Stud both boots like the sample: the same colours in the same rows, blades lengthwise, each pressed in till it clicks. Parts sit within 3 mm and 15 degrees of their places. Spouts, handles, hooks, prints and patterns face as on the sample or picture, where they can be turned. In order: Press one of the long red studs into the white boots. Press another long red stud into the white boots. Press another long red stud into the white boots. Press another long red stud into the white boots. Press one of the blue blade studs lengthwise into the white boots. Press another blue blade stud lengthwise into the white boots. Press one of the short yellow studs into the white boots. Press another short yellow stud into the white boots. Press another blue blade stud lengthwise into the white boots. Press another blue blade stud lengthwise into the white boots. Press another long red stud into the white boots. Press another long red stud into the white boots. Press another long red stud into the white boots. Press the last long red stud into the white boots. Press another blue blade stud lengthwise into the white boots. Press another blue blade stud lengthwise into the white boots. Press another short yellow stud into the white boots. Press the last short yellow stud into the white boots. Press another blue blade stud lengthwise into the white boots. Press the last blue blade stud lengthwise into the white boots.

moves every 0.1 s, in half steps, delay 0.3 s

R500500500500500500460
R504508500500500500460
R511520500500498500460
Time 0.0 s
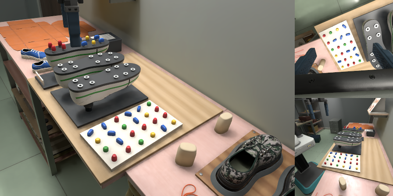C536 R463545374500600500461500592110e395476312

R524542501500494500460
R538566504500492500460
R549584504500490500460
R553592505500490500460
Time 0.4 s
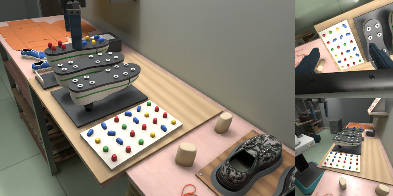C536 R464548374500600501460500592091e396476312

R551594503500490500460
R551594503500488500464
R551592503500488500500
R553592503500490500500
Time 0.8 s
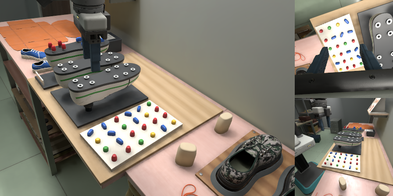C536 R475565375500600500454500589055e405478319

R551594503499490498500
R551594503501490497500
R549594504502488499500
R549594504500488500500
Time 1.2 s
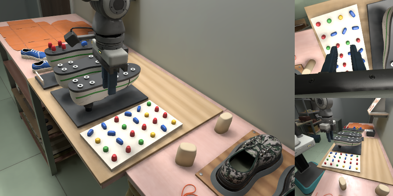C536 R485585376499600500447500585024e418483327

R545590504500490500500
R540582503499492498500
R530564501499492498500
R520542503
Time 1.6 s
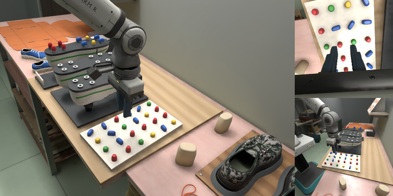C536 R496605377499600500440500580024e431492334

R511520500502498499500
R504506499
hold
hold
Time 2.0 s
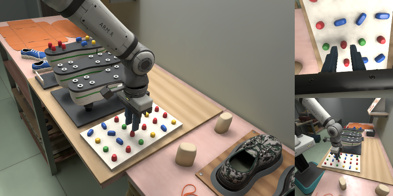C536 R502617377500600499437500577024e441500339

R498502501
R501512502
R501526504
R501532504
R501532502
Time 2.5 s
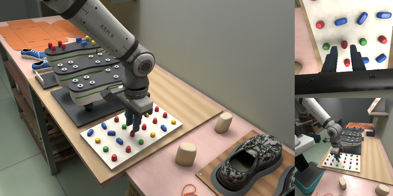C536 R502617377500600500437500577024e441501339

R500524500
R500518500
R500508500
hold
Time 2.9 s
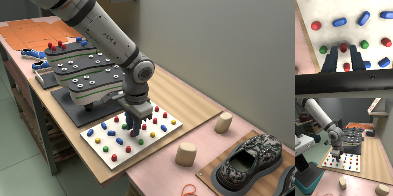C536 R502623378500600500437500577024e444504341

hold
R500500500500500500476
hold
hold
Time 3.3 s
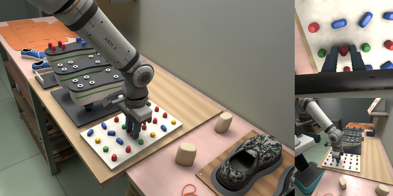C536 R502626378500600500437500577024e445505341

hold
R500496500
R500484500
R498468501
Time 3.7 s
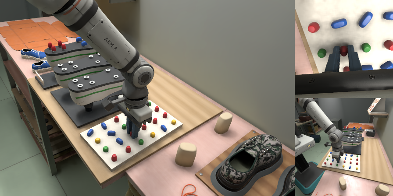C536 R502626378500600500437500577015e445505341

R488442509
R475420519
R461412531
R448418538
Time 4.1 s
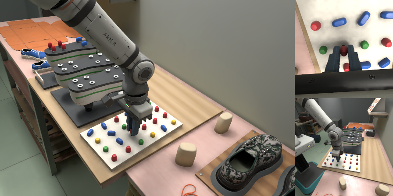C536 R502621378500600500437500577015e444503340

R439428546
R432436551
R428444557
R424450558
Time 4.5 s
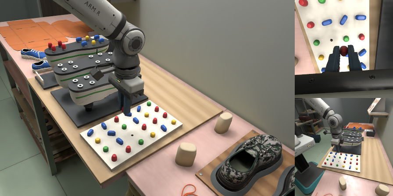C536 R493604385500600500437500577015e433495338

R420458560
R419464560
R419470562
R417476563
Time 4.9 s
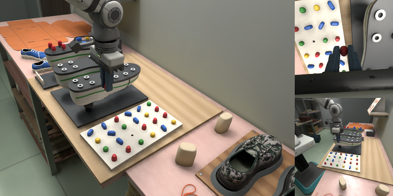C536 R478593396500600500437500577015e422489339

R416482564
R416488564500500500500
R416494564
R416502564
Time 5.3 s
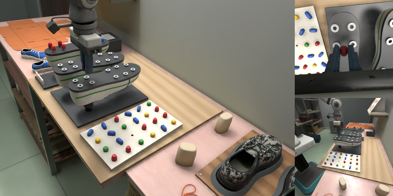C536 R460587409500600500437500577015e413487341

R422508559
R433510553
R452510536
R470508523
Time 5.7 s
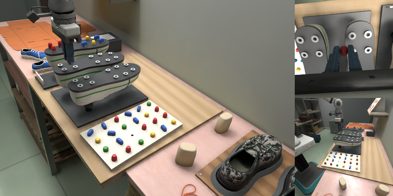C536 R443586422500600500437500577015e407488346

R487504510
hold
hold
hold
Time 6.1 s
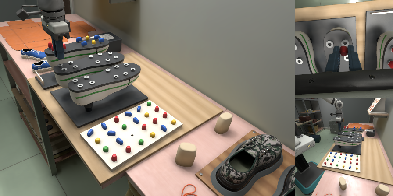C536 R433588429500600500437500577015e404489351

R500510500
R498522501
R498526501
R499522498
R499518498
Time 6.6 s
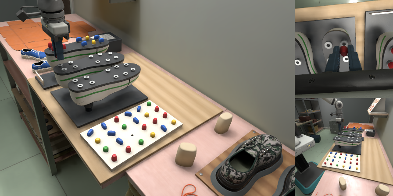C536 R433590429500600500437500577015e404490352

R499514498
R500508500
hold
hold
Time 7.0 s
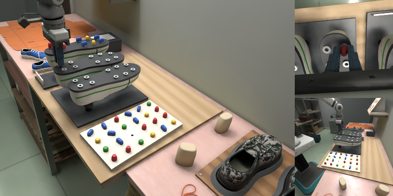C536 R433594429500600500437500577015e404491353

R500506500
R500512500
R500518500
R500522500
hold
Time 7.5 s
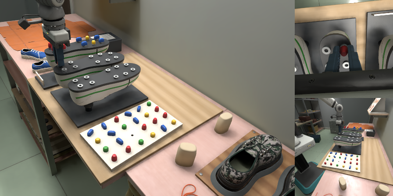C536 R433595429500600500437500577015e404491354

hold
R500530500
R499536498
R499536498
hold
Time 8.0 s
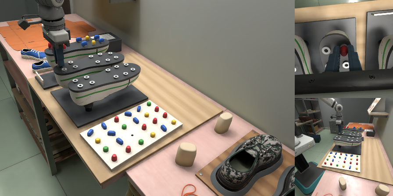C536 R433595429500600501437500577015e404491354

hold
R499524498
R500514500
R500506500
R500502500498500501510
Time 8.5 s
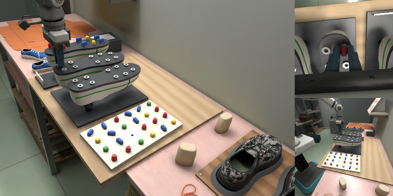C536 R433595429500600501437499577015e405491354

R500500500498500501509
hold
hold
R500496500
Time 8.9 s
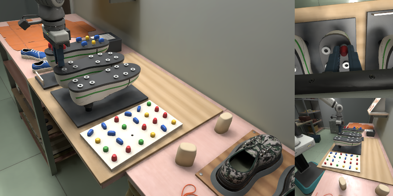C536 R433595429500600501437500577015e404491354

R500484500
R501466497
R515438490
R534418478500502500500
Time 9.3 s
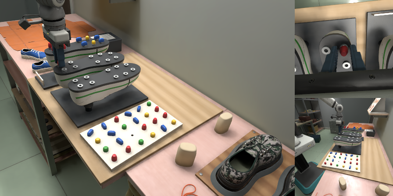C536 R433595429500600500437500577024e404491354

R560422461
R578442447500504500500
R592468440
R598488437500502500500
